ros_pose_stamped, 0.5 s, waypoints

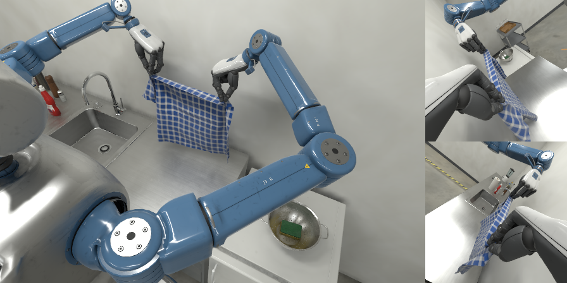R 756 -125 566, 1 2 -100, 0 100 2, 0, tips 22 54 177, 34 67 177, 7 66 176, -14 61 80, -31 59 72. L 774 251 567, 0 -1 -100, 0 100 -1, 0, tips 20 -53 177, 34 -68 177, 8 -70 178, -14 -61 79, -31 -60 72. Camera -10 -437 1149, 63 29 -72, 45 -89 3
right_pose: {position: {x: 0.7563, y: -0.1254, z: 0.5661}, orientation: {x: 0.000, y: 1.000, z: 0.009, w: 0.005}}
right_gripper: {position: 0.0000}
right_thumb: {thumb_x: 0.0215, thumb_y: 0.0544, thumb_z: 0.1766}
right_index: {index_x: 0.0338, index_y: 0.0665, index_z: 0.1769}
right_middle: {middle_x: 0.0074, middle_y: 0.0656, middle_z: 0.1759}
right_ring: {ring_x: -0.0144, ring_y: 0.0606, ring_z: 0.0796}
right_little: {little_x: -0.0310, little_y: 0.0593, little_z: 0.0721}
left_pose: {position: {x: 0.7741, y: 0.2507, z: 0.5673}, orientation: {x: 0.000, y: -1.000, z: 0.003, w: 0.000}}
left_gripper: {position: 0.0000}
left_thumb: {thumb_x: 0.0198, thumb_y: -0.0533, thumb_z: 0.1770}
left_index: {index_x: 0.0338, index_y: -0.0676, index_z: 0.1773}
left_middle: {middle_x: 0.0081, middle_y: -0.0698, middle_z: 0.1775}
left_ring: {ring_x: -0.0143, ring_y: -0.0611, ring_z: 0.0792}
left_little: {little_x: -0.0314, little_y: -0.0595, little_z: 0.0721}

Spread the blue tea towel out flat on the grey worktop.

right_pose: {position: {x: 0.7711, y: -0.0816, z: 0.5647}, orientation: {x: 0.001, y: 1.000, z: 0.009, w: 0.005}}
right_thumb: {thumb_x: 0.0256, thumb_y: 0.0885, thumb_z: 0.1620}
right_index: {index_x: 0.0288, index_y: 0.0535, index_z: 0.1712}
right_middle: {middle_x: 0.0071, middle_y: 0.0537, middle_z: 0.1688}
right_ring: {ring_x: -0.0147, ring_y: 0.0606, ring_z: 0.0798}
right_little: {little_x: -0.0303, little_y: 0.0592, little_z: 0.0721}
left_pose: {position: {x: 0.7877, y: 0.2958, z: 0.5665}, orientation: {x: 0.000, y: -1.000, z: 0.003, w: 0.000}}
left_thumb: {thumb_x: 0.0253, thumb_y: -0.0890, thumb_z: 0.1623}
left_index: {index_x: 0.0281, index_y: -0.0531, index_z: 0.1714}
left_middle: {middle_x: 0.0071, middle_y: -0.0546, middle_z: 0.1689}
left_ring: {ring_x: -0.0145, ring_y: -0.0615, ring_z: 0.0788}
left_little: {little_x: -0.0308, little_y: -0.0595, little_z: 0.0722}
